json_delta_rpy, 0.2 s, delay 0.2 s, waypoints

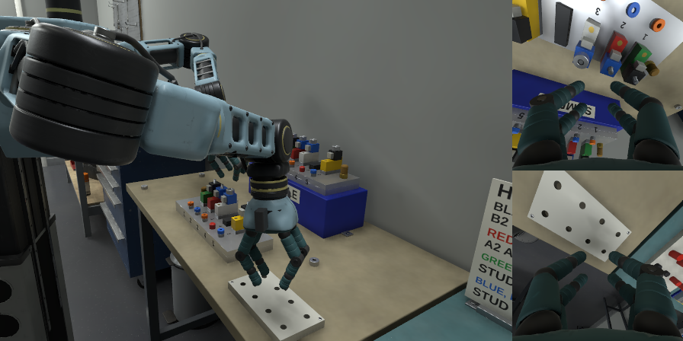R 403 -306 951, 5 -15 -99, 84 -53 13, 30, tips 19 -23 131, 19 23 131, -19 23 131, -19 -23 131. L 395 131 992, 28 20 -94, -67 75 -4, 34, tips 18 25 131, 19 -25 131, -19 -23 131, -19 24 131. Base. Camera 264 -788 1288, 20 93 -30, 98 -21 2

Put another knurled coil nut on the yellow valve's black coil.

{"right": {"position": {"x": 91.1, "y": 93.3, "z": -30.0}, "rotation": {"roll": -8.1, "pitch": 6.5, "yaw": 34.9}, "thumb": {"thumb_x": 0.0, "thumb_y": -0.1, "thumb_z": -0.9}, "index": {"index_x": 0.0, "index_y": 0.4, "index_z": 0.2}, "middle": {"middle_x": 0.0, "middle_y": 0.0, "middle_z": 0.2}, "ring": {"ring_x": 0.0, "ring_y": 0.1, "ring_z": 0.5}}, "left": {"position": {"x": -26.3, "y": 117.9, "z": 0.0}, "rotation": {"roll": -9.1, "pitch": 3.6, "yaw": 24.2}, "grip": 0.29, "thumb": {"thumb_x": -0.3, "thumb_y": -0.2, "thumb_z": -0.2}, "index": {"index_x": 0.0, "index_y": 1.7, "index_z": -0.4}, "middle": {"middle_x": 0.0, "middle_y": -0.6, "middle_z": 0.1}, "ring": {"ring_x": 0.0, "ring_y": 0.8, "ring_z": 0.1}}, "base": {"forward": 0.1, "left": 0.1, "turn_left": 0.0}}
